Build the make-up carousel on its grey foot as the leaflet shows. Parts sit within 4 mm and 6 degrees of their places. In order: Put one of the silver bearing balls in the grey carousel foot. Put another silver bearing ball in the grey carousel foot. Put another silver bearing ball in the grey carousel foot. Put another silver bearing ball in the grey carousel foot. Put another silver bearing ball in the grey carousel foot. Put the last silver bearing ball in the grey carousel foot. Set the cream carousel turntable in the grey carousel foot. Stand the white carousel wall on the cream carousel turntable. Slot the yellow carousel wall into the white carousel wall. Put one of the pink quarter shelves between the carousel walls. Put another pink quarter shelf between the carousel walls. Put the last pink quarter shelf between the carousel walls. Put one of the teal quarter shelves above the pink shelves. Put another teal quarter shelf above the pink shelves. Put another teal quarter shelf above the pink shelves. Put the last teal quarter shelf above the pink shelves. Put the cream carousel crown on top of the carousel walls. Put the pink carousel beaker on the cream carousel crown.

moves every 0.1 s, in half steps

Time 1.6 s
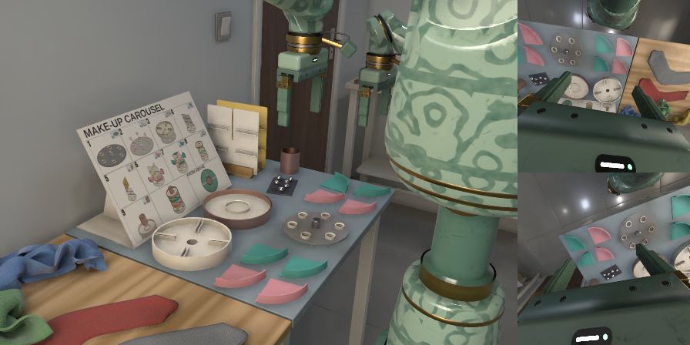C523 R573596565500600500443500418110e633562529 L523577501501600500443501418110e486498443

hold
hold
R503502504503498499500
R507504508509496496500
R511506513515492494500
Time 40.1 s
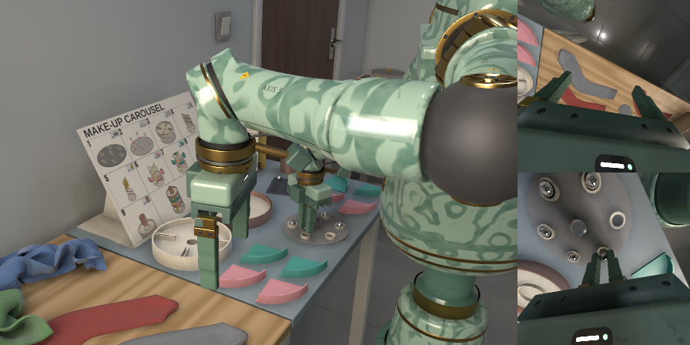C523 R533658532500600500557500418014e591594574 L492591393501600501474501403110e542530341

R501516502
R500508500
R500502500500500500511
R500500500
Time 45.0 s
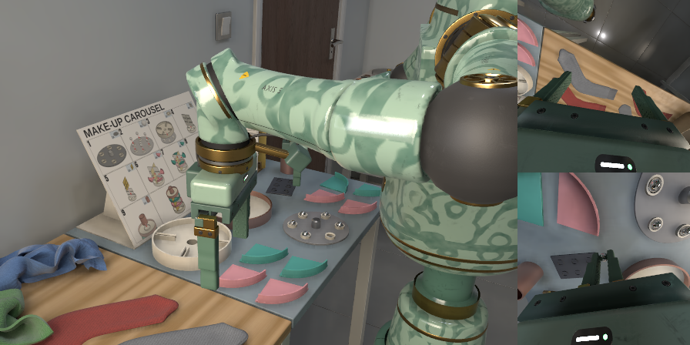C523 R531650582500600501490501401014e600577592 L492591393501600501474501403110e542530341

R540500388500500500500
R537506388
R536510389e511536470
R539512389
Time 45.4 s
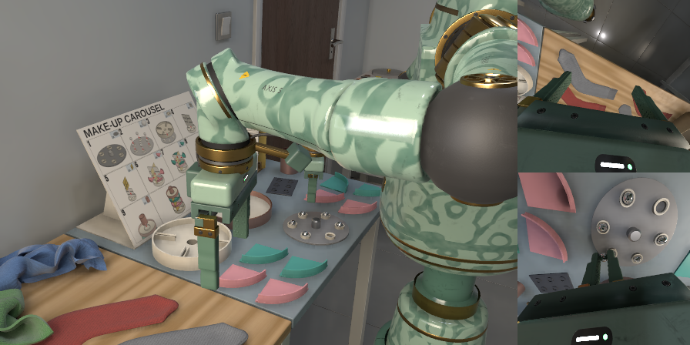C523 R539651558500600501490501401014e603583588 L492591393501600501474501403110e542530341

R537514391
R536516395498498501500
R530516416
R521512439
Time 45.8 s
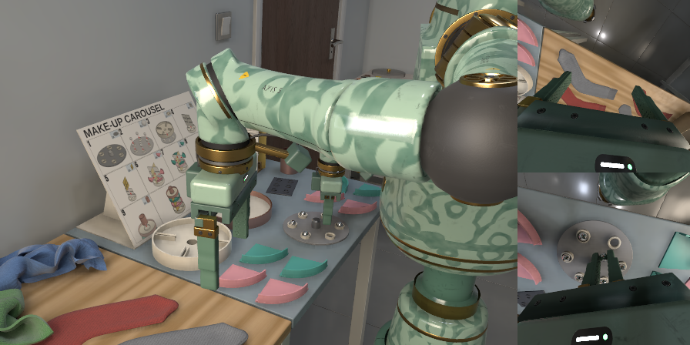C523 R547655536499600501491501400014e604591579 L492591393501600501474501403110e542530341

R512506468
hold
R500500500
hold
R500502500
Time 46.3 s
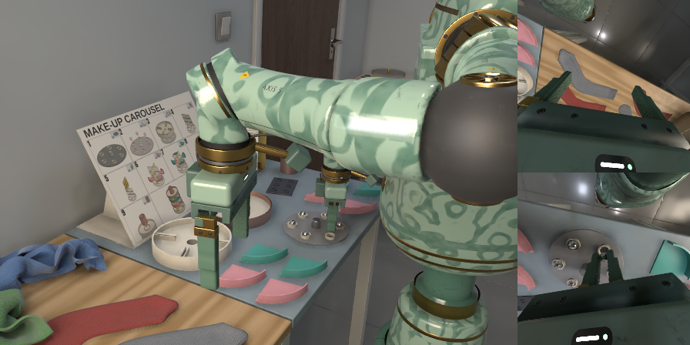C523 R548655532500600500491500400014e604593577 L492591393501600501474501403110e542530341

R502510499
R502518499
R502518499
R502516499
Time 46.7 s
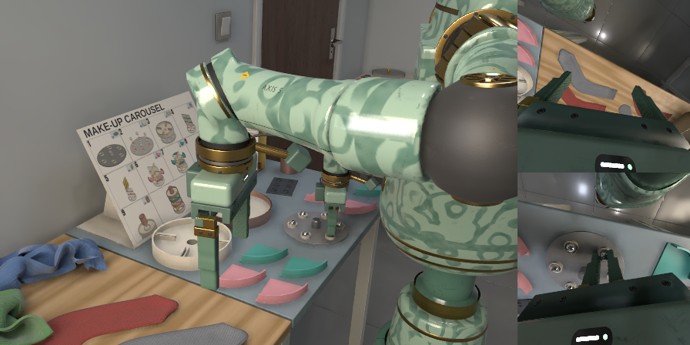C523 R548659532500600500491500400014e604594576 L492591393501600501474501403110e542530341

hold
R500502500500500500511
hold
hold
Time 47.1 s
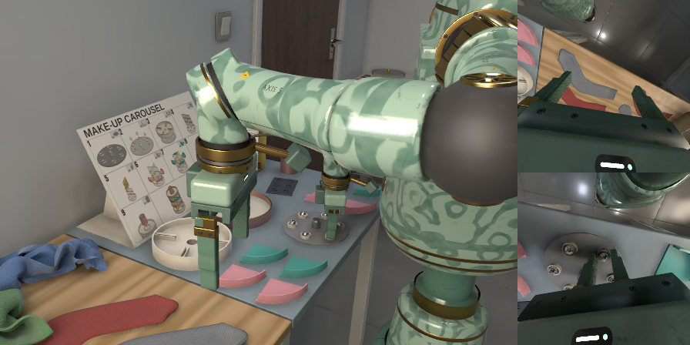C523 R548660532500600500491500400025e604594576 L492591393501600501474501403110e542530341

hold
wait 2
R501480502
R494462502500502500497
R462466502500506500500
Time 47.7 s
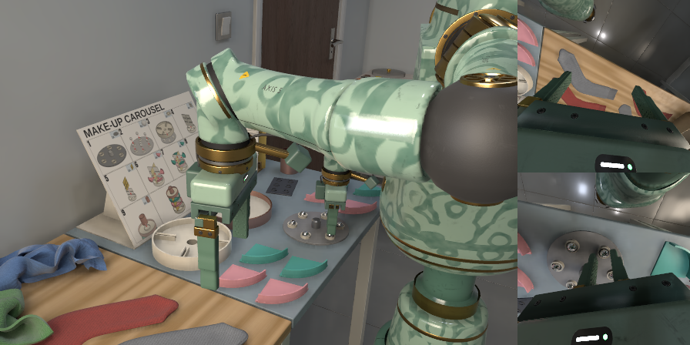C523 R548656532499600500490500400022e604593577 L492591393501600501474501403110e542530341

R426478503500512500500
R398486504499520498500
R382490505499524498500
R378492503500526500500
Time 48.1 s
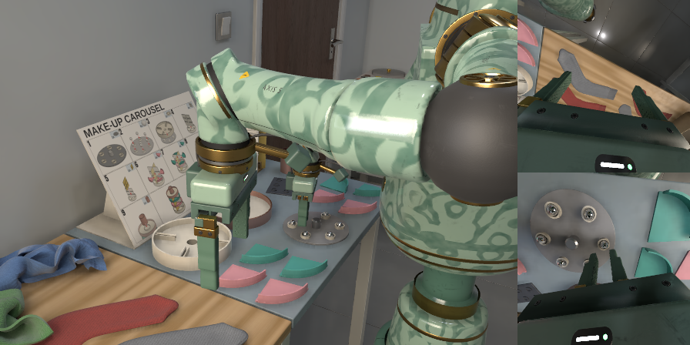C523 R527652533500600500477500403022e589595571 L492591393501600501474501403110e542530341

R376492504500528500500
R376492504500526500500
R376492504501526502500
R376492504501526502500
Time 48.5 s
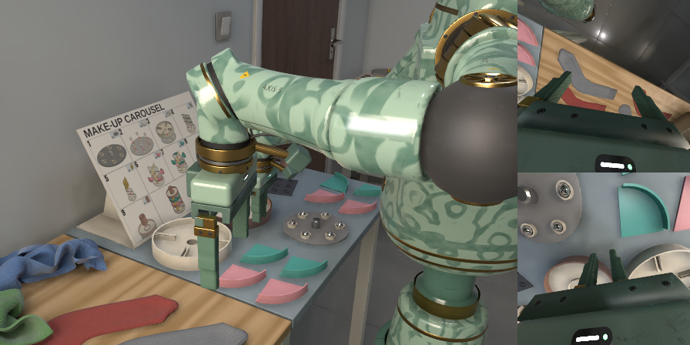C523 R501651534501600500458500409022e567593561 L492591393501600501474501403110e542530341

R381492503501526502500
R403492502501522502500
R430494502501516502500
R463498503
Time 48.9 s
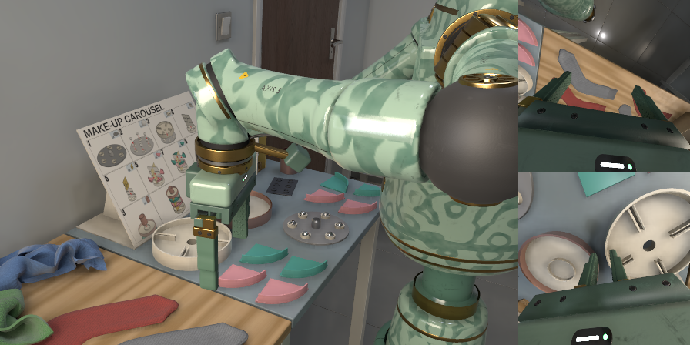C523 R479649535501600500444501417022e549583549 L492591393501600501474501403110e542530341

R489500502
hold
R501500502
R500504503
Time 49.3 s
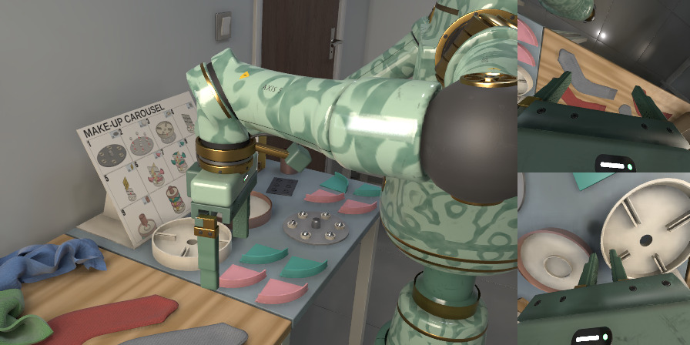C523 R478649535500600500443500418022e548582548 L492591393501600501474501403110e542530341

R498522504500500503500
R498540507500502506500
R500542506
R500532503498500501478
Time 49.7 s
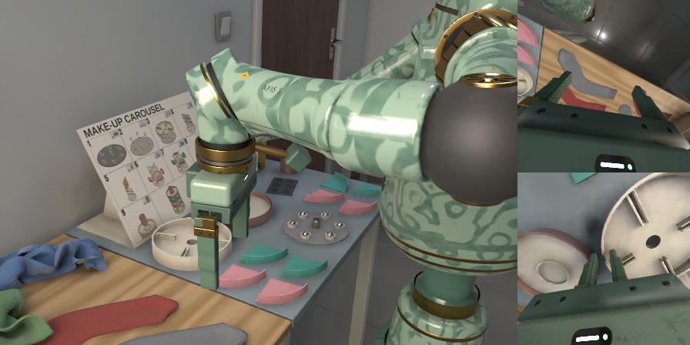C523 R477656537498600500443499418022e548583546 L492591393501600501474501403110e542530341

R500516500
hold
hold
R500498500
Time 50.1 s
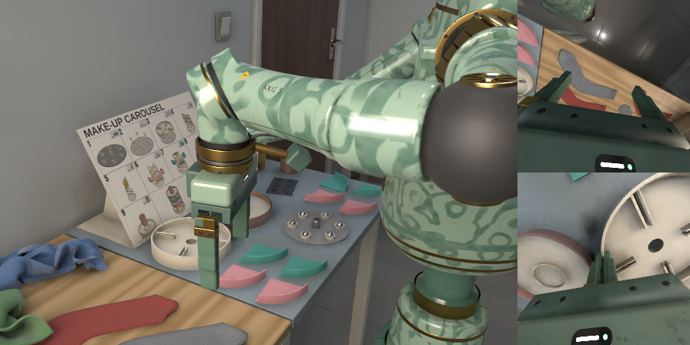C523 R477658537498600500443499418003e547582545 L492591393501600501474501403110e542530341

R500478500
R503454503501498502500
R522446513501490502500
R546454526498478501500
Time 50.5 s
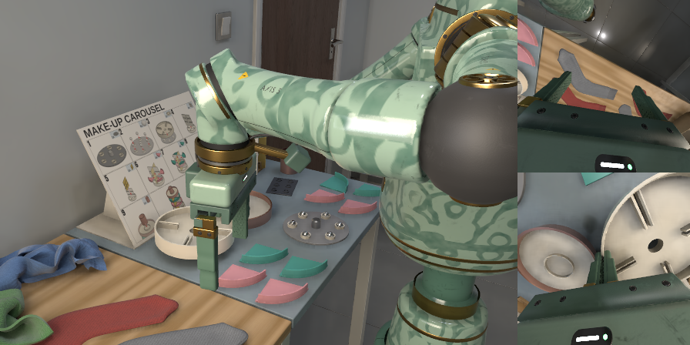C523 R480650538498600501448500415003e551584550 L492591393501600501474501403110e542530341

R568476539497460500500
R582492548499442498500
R590498552499434498500
R594500550499434498500
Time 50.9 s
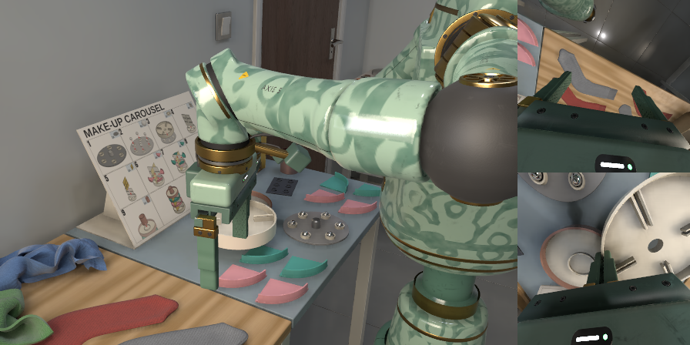C523 R498648548498600500488500401003e566589566 L492591393501600501474501403110e542530341

R594500550499434498500
R594500550500434500500
R592500550500434500500
R589500547499436498500
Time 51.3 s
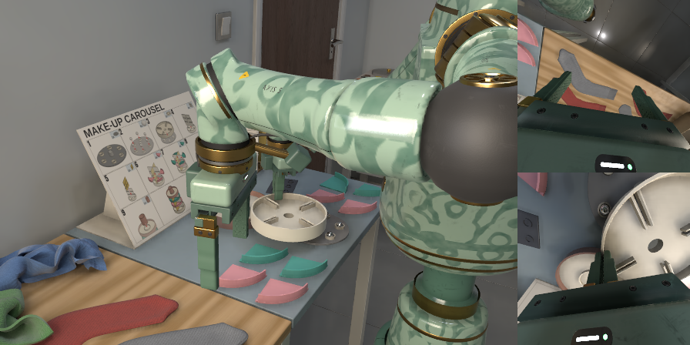C523 R518648558498600500537501407003e585588580 L492591393501600501474501403110e542530341

R574500539499448498500
R555500529499462498500
R529498515499480498500
R510498505 L500500500
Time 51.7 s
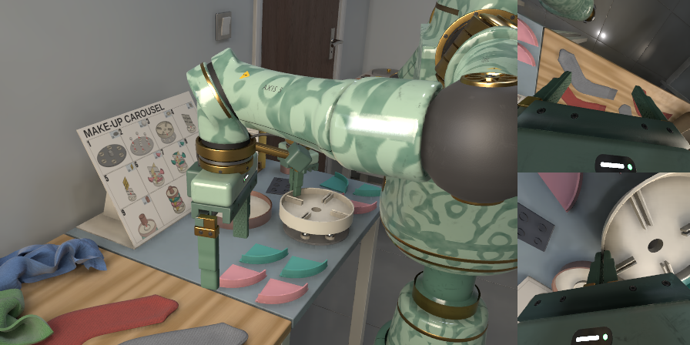C523 R528648563499600500557501418003e596583587 L492591393501600501474501403110e542530341

hold
R500498500499500498500
hold
hold
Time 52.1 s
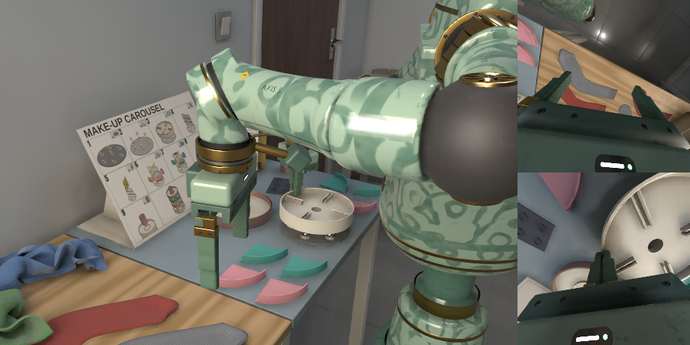C523 R528648563499600500557501418003e595583587 L492591393501600501474501403110e542530341

R500504500497496497500
R500508503496494495500
R500512503
R498514501497498497500
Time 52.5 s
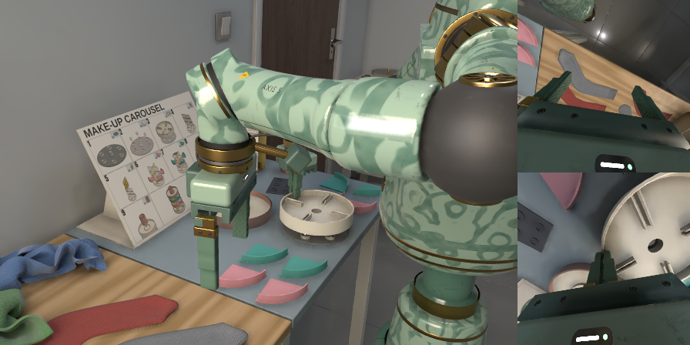C523 R527651564501600499559498420003e595583587 L492591393501600501474501403110e542530341

R501516502
R502514499
R503518497
R502522499
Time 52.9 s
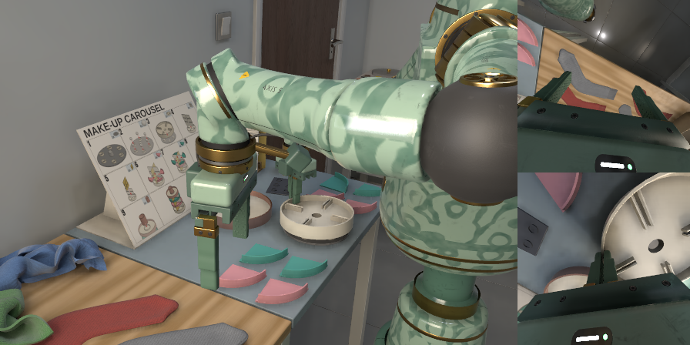C523 R527655564502600498560497420003e594585585 L492591393501600501474501403110e542530341

R503516500
hold
hold
hold
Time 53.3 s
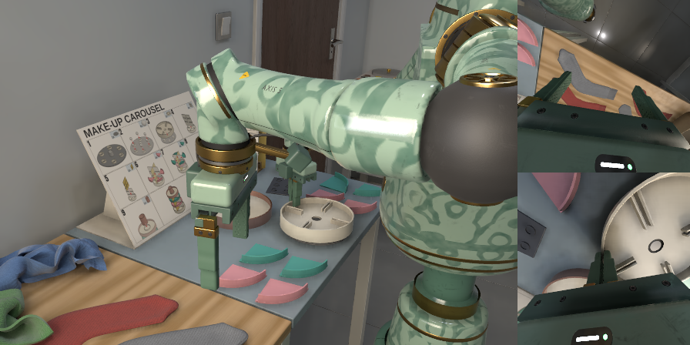C523 R527656564502600498560498420003e594585585 L492591393501600501474501403110e542530341

R500502500501500502519
hold
hold
hold
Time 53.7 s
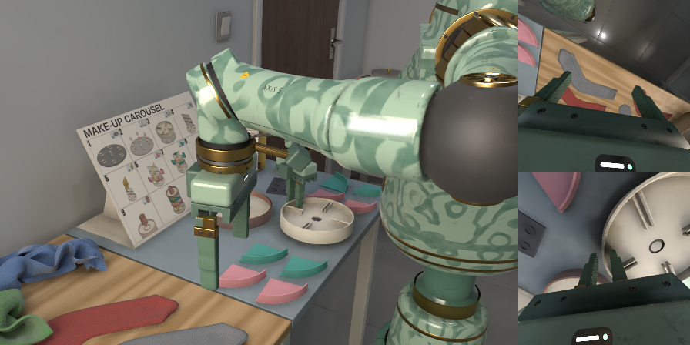C523 R527656564501600499560498420022e595586585 L492591393501600501474501403110e542530341

R500486500
R500460500
R498442501
R500442500
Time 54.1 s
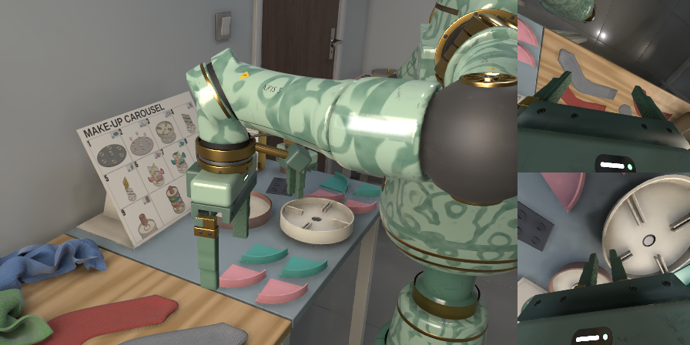C523 R527647564501600499560499420022e595583587 L492591393501600501474501403110e542530341

R500460500
R501482502
hold
hold
hold
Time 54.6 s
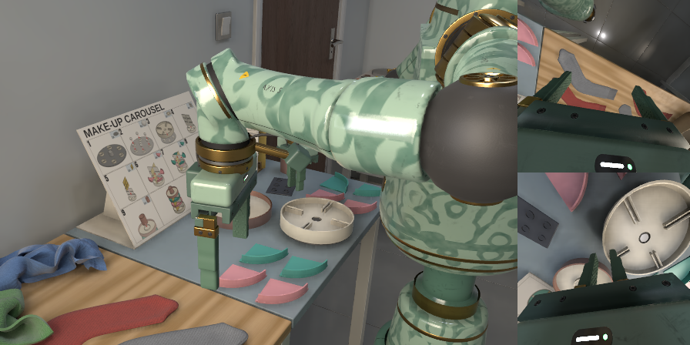C523 R528644564501600499560498420022e594581589 L492591393501600501474501403110e542530341

B500498501
B499491504
B497482508
B496473512
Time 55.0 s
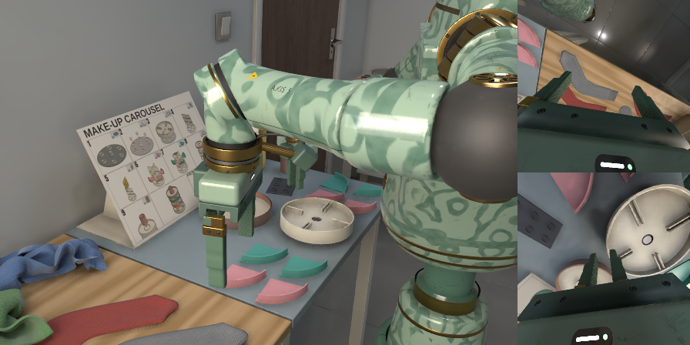C523 R528644567501600499561498421022e594581593 L495591396501600501476501403110e545530343

B496465516
R501500502 B495458519
B494454522
B494451523
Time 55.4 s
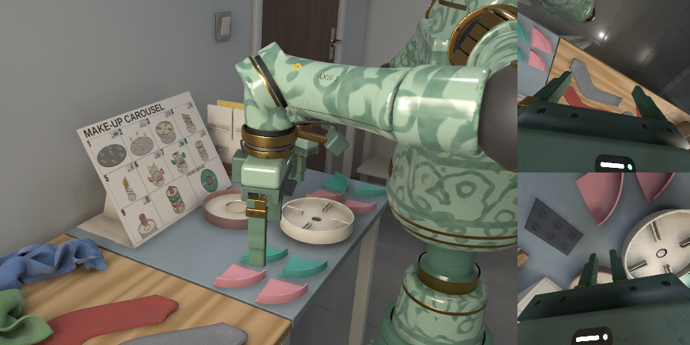C523 R529644580501600499566498425022e594581608 L507591407501600501482501402110e559530357

B494450523
B494452522
B495455520
B495460518
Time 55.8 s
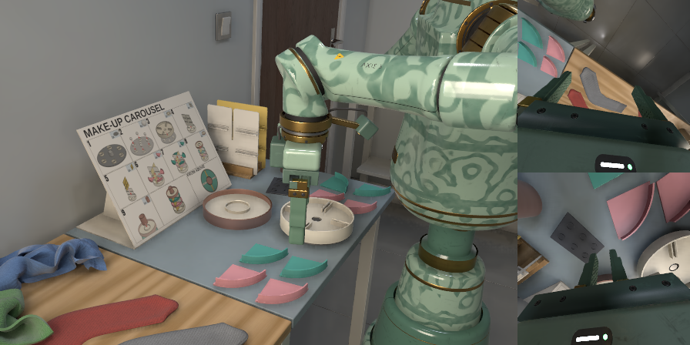C523 R529644595501600499570498429022e592581627 L518591421500600501488501401110e574530374

B496467515
B497475512
B498484507
hold
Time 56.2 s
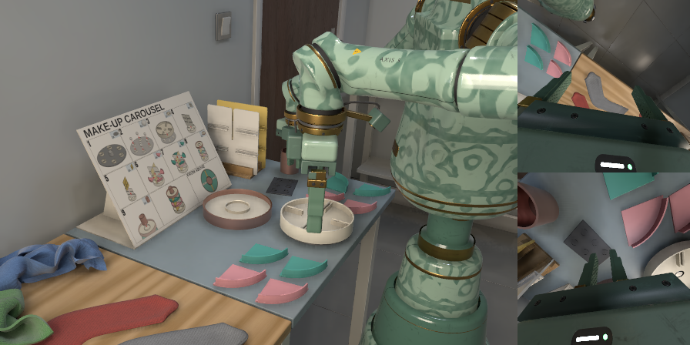C523 R529644602501600499572498431022e591581638 L523591428500600501491501400110e581530384

hold
hold
hold
hold
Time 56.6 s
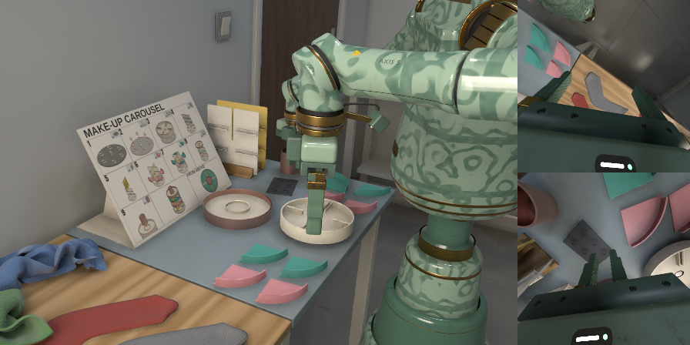C523 R529644601501600499572498431022e591581638 L523591427500600501491501400110e581530384

R484476505500514500503
R465448507500530500500
R448426511500542500500
R438414514501550502500
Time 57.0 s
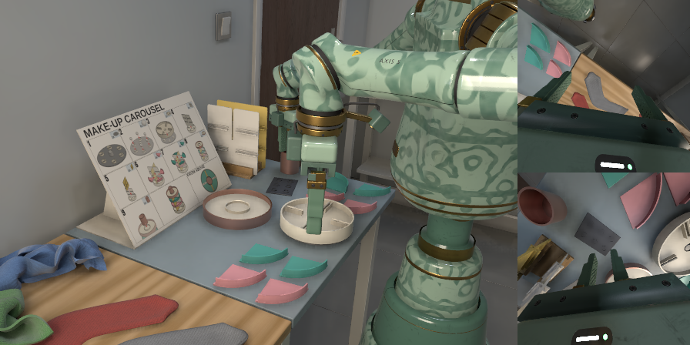C523 R521632603501600499554498416025e585577638 L523591427500600501491501400110e581530384

R433410517501554502500
R433412520502554499500
R429420529502554499500
R424430541500554500500
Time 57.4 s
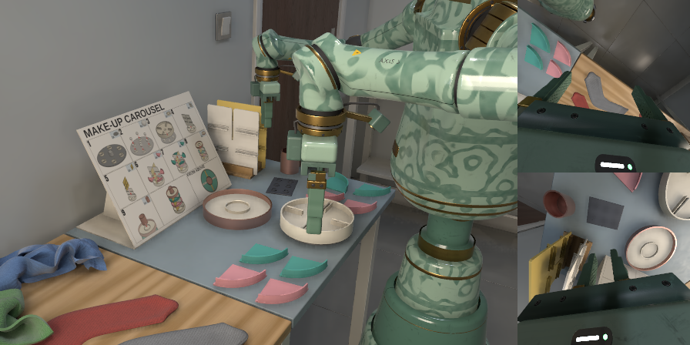C523 R506614609501600499516499401025e573569638 L523591427500600501491501400110e581530384

R424444556501554502500
R424460567503554501500e451474478
R426478578503552501500
R431492579500550500500
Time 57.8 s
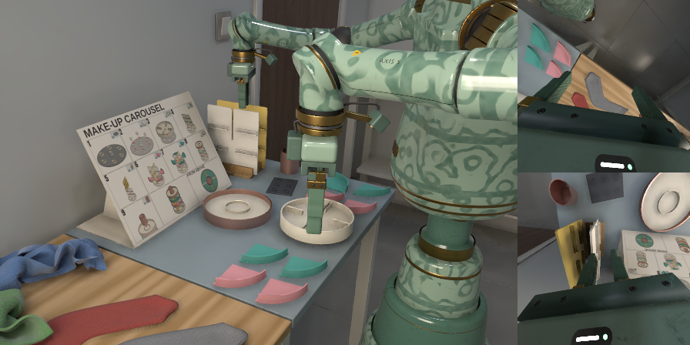C523 R489606624501600499476499403025e562562634 L523591427500600501491501400110e581530384

R447498567501540502500
R464500548503530501500
R482502528503516501500
R495502510
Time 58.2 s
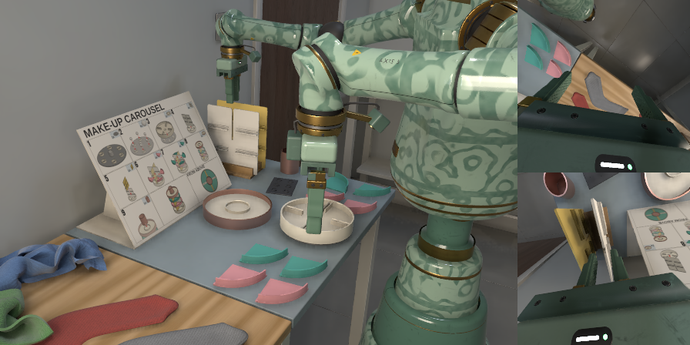C523 R483606633501600499458500409025e554557628 L523591427500600501491501400110e581530384

hold
hold
hold
R501518497501500502500
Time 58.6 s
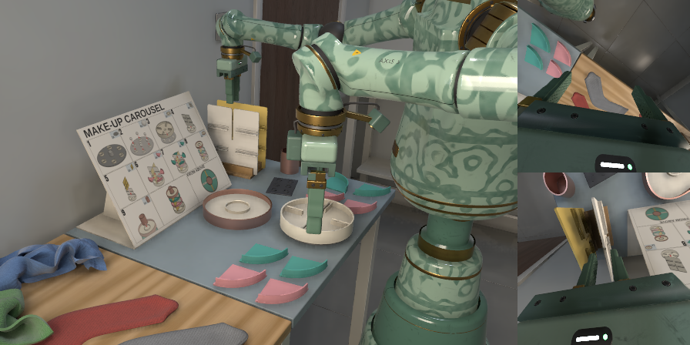C523 R483606633500600500458500409025e554558629 L523591427500600501491501400110e581530384

R501534495500502504500
R501542495
R503542498
R502534499
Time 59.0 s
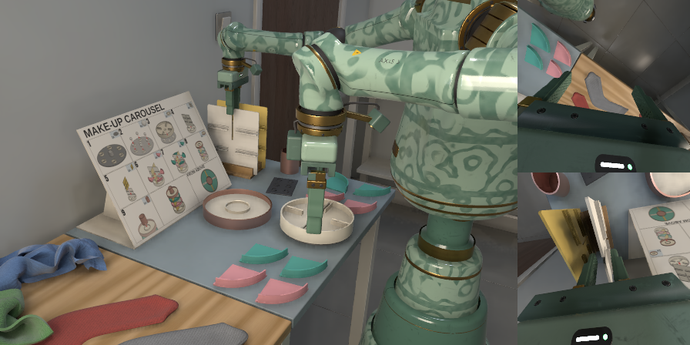C523 R483615632498600500458499409025e556562628 L523591427500600501491501400110e581530384

R502524499500500500475
R500512500
R500504500
hold
R500498500
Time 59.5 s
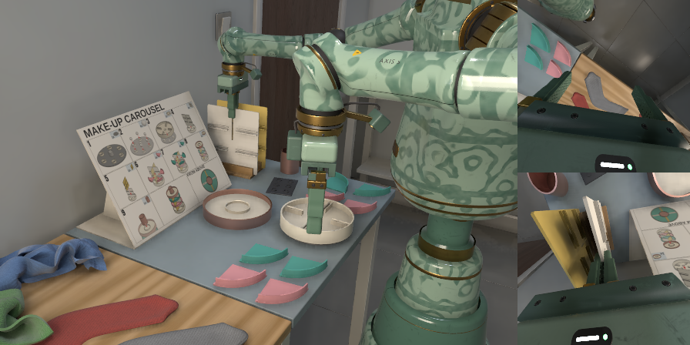C523 R483617632499600500458499409004e556563627 L523591427500600501491501400110e581530384

R500482500
R500462500
R500450500
R503450498501498502500
